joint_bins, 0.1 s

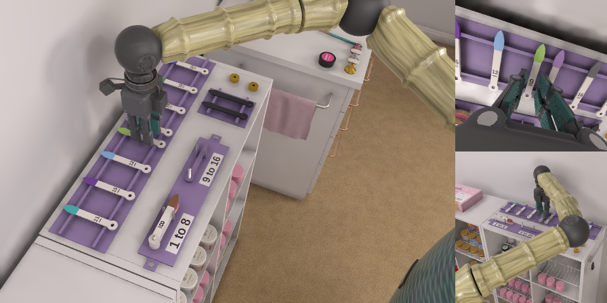R joints 99 19 86 85 99 90 -133, 798 68 42, -1 0 -100, 31 -95 0, 24. Torso joints 558. Camera 289 515 862, 33 -51 -79, -77 -63 9

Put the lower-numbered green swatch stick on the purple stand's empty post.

128 128 128 127 128 128 127 56 128
